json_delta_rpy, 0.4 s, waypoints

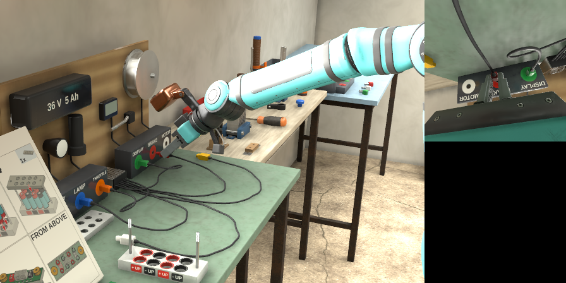R 784 -225 46, 70 -5 -71, 8 100 1, 13. Camera 242 1153 587, 28 -90 -33, -95 -30 3

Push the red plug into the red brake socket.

{"arm": {"position": {"x": 6.3, "y": -0.2, "z": -0.4}, "rotation": {"roll": -0.6, "pitch": 0.0, "yaw": 0.0}, "grip": 0.00}}
